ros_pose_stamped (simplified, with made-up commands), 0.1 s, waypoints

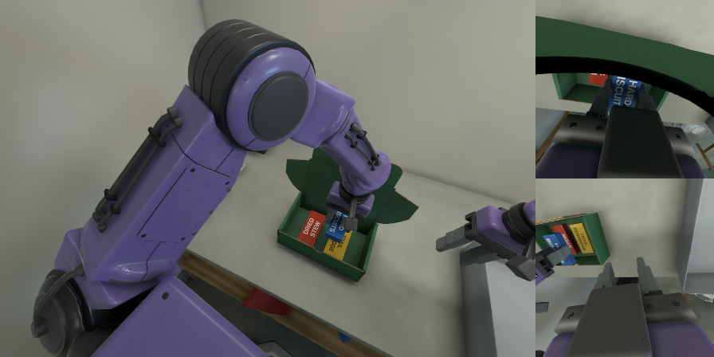R 503 -161 200, -3 25 -97, 10 -96 -26, 42. L 491 67 118, 0 1 -100, 10 -99 -1, 44. Base. Head 34 49. Camera 115 43 663, 55 37 -75, 56 -83 0
right_pose: {position: {x: 0.5033, y: -0.1610, z: 0.2002}, orientation: {x: -0.990, y: -0.052, z: 0.007, w: 0.129}}
right_gripper: {position: 0.0424}
left_pose: {position: {x: 0.4912, y: 0.0672, z: 0.1181}, orientation: {x: -0.999, y: -0.050, z: 0.002, w: 0.004}}
left_gripper: {position: 0.0438}
base: {forward: 0.0000, left: 0.0000, turn_left: 0.000}
head: {pan: 0.597, tilt: 0.849}

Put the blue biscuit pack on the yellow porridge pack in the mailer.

right_pose: {position: {x: 0.5032, y: -0.1607, z: 0.2007}, orientation: {x: -0.991, y: -0.050, z: 0.001, w: 0.126}}
left_pose: {position: {x: 0.4938, y: 0.0494, z: 0.1182}, orientation: {x: -0.998, y: -0.056, z: 0.000, w: 0.000}}
left_gripper: {position: 0.0412}
base: {forward: 0.0002, left: 0.0000, turn_left: 0.000}
head: {pan: 0.595, tilt: 0.849}
